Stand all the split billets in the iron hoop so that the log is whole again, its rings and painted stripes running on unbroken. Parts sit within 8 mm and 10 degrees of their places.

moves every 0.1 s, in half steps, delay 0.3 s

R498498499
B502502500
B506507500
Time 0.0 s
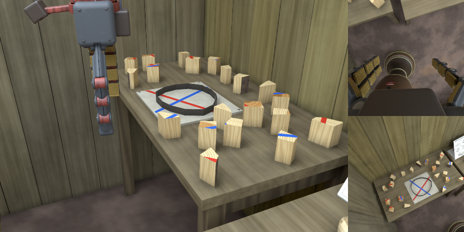C526 R468551370500600500516500401132e388415380

R499496502 B512514500
B519521500
B525527500
R499498504 B530533500
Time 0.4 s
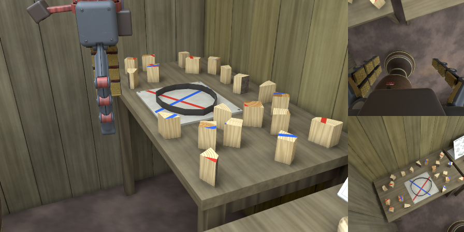C526 R469551371500600500516500401132e389415381

B534538500
B538543500
B540546500
B542548500
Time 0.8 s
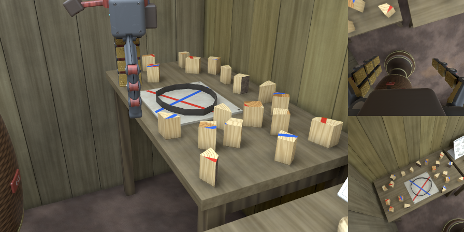C526 R479551386500600500516500401132e397415394

B544548500
B544548500
B542547500
B540545500
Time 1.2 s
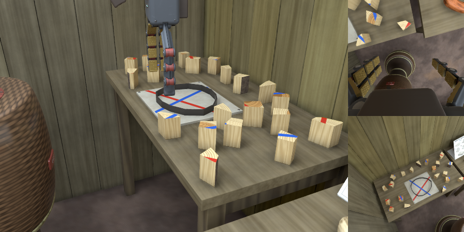C526 R492551409500600500516500401132e410415415

B538542500
B534538500
B529533500
B524527500
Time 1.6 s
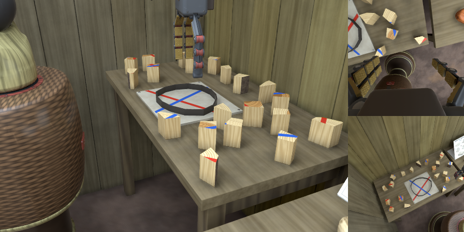C526 R507551432500600500516500401132e425415438

B519521500
B513514500
B506507500
hold
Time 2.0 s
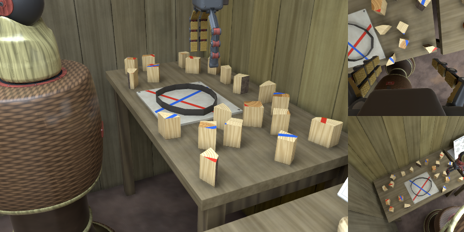C526 R516551447500600500516500401132e435415455

hold
hold
hold
R521506502500498500460
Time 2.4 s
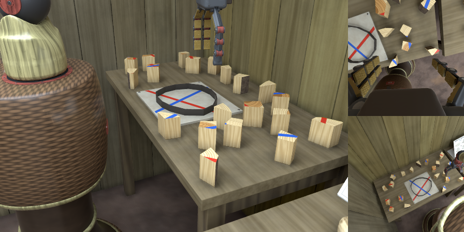C526 R518551450500600500516500401132e438415459

R542514502500492500460
R565524503500474500460
R582532504500456500500
R592536503501438498500
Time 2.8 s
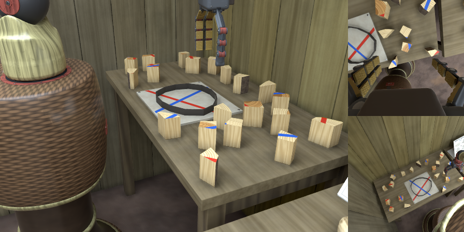C526 R521552450500600500518500402132e439415459

R594536503499422497460
R592534503499414497460
R593534504501412498460
R593536504502412497460
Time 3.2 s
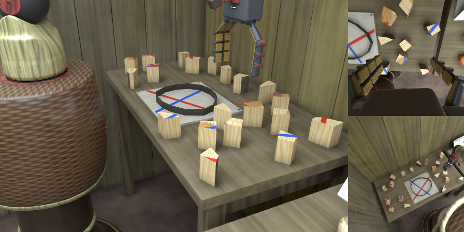C526 R539560450498600500552501415121e456423458

R596536504501412496460
R596536504501412496460
R595534505499412497468
R593534504499414497500
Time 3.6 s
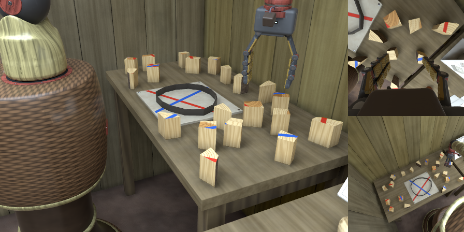C526 R560568451498600500594502465085e474435458

R593534504499416497500
R592534503502424497500
R587534503502436497500
R575530502501456496500
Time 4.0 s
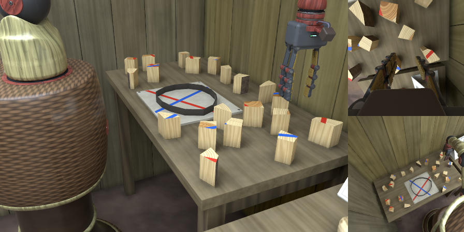C526 R581577451498600499596502528049e489450458

R558526503499476497500
R535524502
R515522503499498497500
R503512502
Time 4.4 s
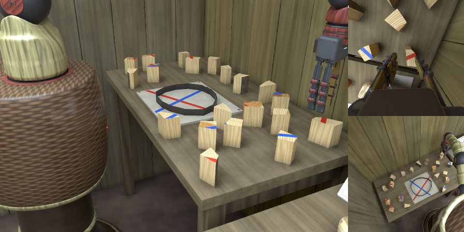C526 R599584451499600500577501564049e502469458

hold
hold
hold
hold
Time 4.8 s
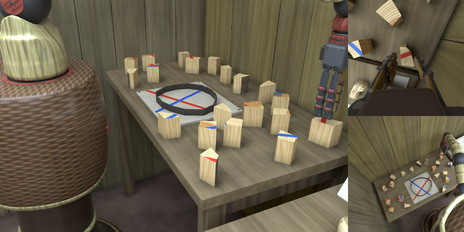C526 R602589452499600500575501566049e505477458

R497496501
R494494501
hold
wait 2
R500508500
